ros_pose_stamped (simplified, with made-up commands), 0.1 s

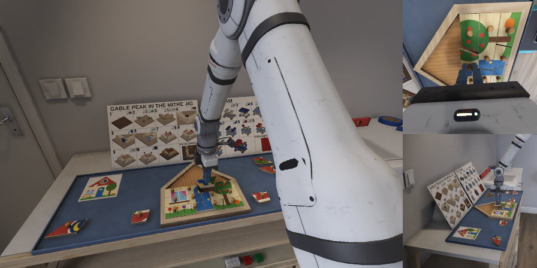R 560 53 73, 0 0 -100, -100 -7 0, 11. Camera 22 165 548, 87 -15 -47, -17 -98 -1
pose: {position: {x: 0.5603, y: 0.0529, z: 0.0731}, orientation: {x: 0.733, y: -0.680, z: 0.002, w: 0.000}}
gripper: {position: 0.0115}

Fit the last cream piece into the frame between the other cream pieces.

pose: {position: {x: 0.5604, y: 0.0529, z: 0.0608}, orientation: {x: 0.733, y: -0.680, z: 0.002, w: 0.000}}
gripper: {position: 0.0000}
